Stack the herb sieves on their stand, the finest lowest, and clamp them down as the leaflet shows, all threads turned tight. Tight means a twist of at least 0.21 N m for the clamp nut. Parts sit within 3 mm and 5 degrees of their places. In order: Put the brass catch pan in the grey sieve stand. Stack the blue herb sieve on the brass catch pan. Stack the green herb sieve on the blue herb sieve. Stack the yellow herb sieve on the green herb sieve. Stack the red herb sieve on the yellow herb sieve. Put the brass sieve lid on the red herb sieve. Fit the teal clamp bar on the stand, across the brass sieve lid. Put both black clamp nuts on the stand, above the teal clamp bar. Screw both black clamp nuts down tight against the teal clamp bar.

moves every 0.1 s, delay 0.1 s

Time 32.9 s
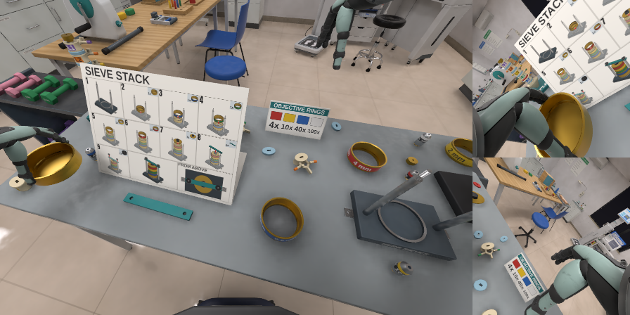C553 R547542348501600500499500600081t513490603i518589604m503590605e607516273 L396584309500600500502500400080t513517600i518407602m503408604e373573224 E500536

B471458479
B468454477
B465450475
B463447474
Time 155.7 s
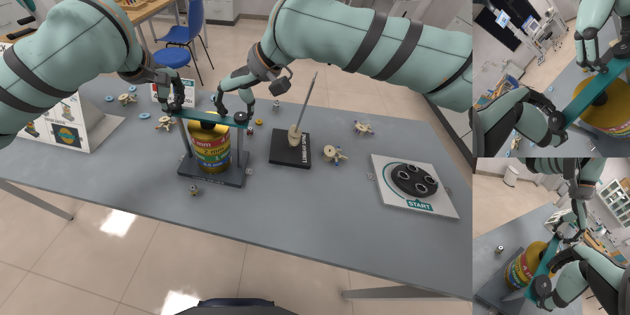C552 R498569327500600500406500534045t508508604i518565606m504565605e589533291 L463569339499600500477500403039t512486604i517435605m503435605e397552281 E500536

R529499511t503504500
R521500538500499500500t500501500
R499501538500499500500 L501500501
R479500522500499500500m499495499
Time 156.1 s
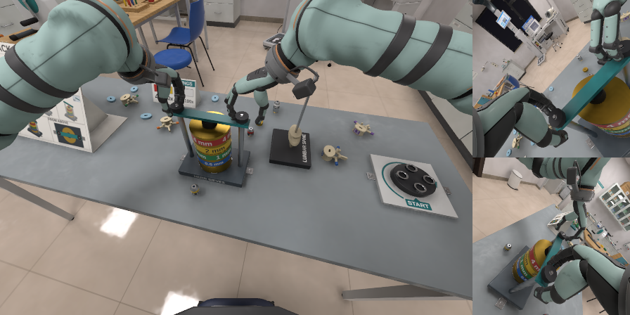C552 R507569334500600500405500532042t513514605i518569606m504567606e590537292 L463569340500600500477500403039t512486604i517435605m503435605e398552283 E500536

R477498497m500499500
R487497479
R502497478
R512498484t508503501
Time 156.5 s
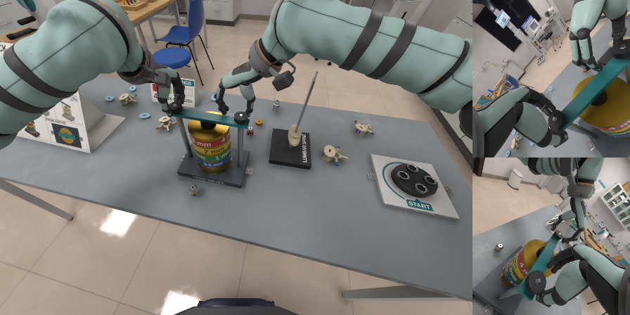C552 R499569332500600501405500531043t504510604i518565606m504565605e587535292 L463569339499600500477500403039t512486604i517435605m503435605e398552281 E500536

R510499492t510505501
R504499498t504502500
Rt500501500
Rt499500500
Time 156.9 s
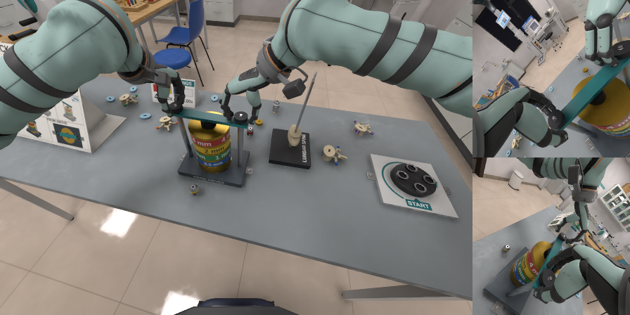C552 R502569330500600501405500531039t514514605i518565606m504565605e589536291 L463569339499600500477500403039t512486604i517435605m503435605e398552282 E500536

hold
hold
L500498499
R500499500 L500499500
